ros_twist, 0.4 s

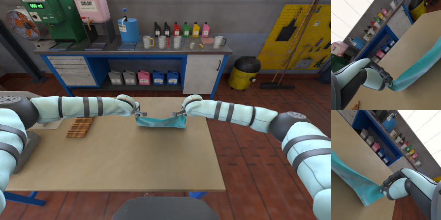R 547 -103 980, 3 -1 -100, 100 0 3, 0, tips 14 39 102, 18 48 105, 3 41 102. L 547 154 979, 3 0 -100, -100 0 -3, 0, tips 11 -33 104, 18 -42 105, 4 -41 105. Base. Head 0 45. Camera 87 0 1503, 69 0 -72, 0 -100 0

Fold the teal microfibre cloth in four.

right_twist: {linear: {x: -0.202, y: 0.000, z: -0.092}, angular: {x: 0.00, y: -0.21, z: 0.00}}
right_gripper: {position: 0.000}
right_thumb: {thumb_x: 0.000, thumb_y: 0.000, thumb_z: 0.000}
right_index: {index_x: 0.000, index_y: 0.000, index_z: 0.000}
right_middle: {middle_x: 0.000, middle_y: 0.000, middle_z: 0.000}
left_twist: {linear: {x: -0.202, y: 0.001, z: -0.092}, angular: {x: 0.00, y: -0.21, z: 0.00}}
left_gripper: {position: 0.000}
left_thumb: {thumb_x: 0.000, thumb_y: 0.000, thumb_z: 0.000}
left_index: {index_x: 0.000, index_y: 0.000, index_z: 0.000}
left_middle: {middle_x: 0.000, middle_y: 0.000, middle_z: 0.000}
cmd_vel: {linear: {x: 0.000, y: 0.000}, angular: {z: 0.000}}
head: {pan: 0.00, tilt: 0.00}
